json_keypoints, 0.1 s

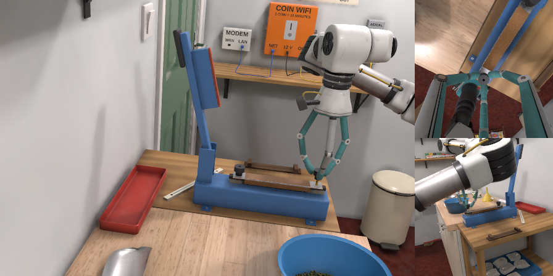R 412 147 108, 0 0 -100, 17 -99 0, 19, tips 0 -16 199, 14 8 199, -14 8 199. Camera 439 1080 545, 23 -89 -39, -96 -28 8
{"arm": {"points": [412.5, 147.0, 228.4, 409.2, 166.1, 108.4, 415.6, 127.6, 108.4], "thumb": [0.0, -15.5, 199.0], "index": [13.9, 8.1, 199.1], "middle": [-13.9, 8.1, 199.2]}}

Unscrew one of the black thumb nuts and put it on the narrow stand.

{"arm": {"points": [412.6, 146.8, 238.8, 410.1, 158.7, 118.8, 414.3, 134.5, 118.9], "thumb": [0.0, -8.5, 197.0], "index": [5.0, 4.0, 196.2], "middle": [-4.7, 2.3, 195.2]}}
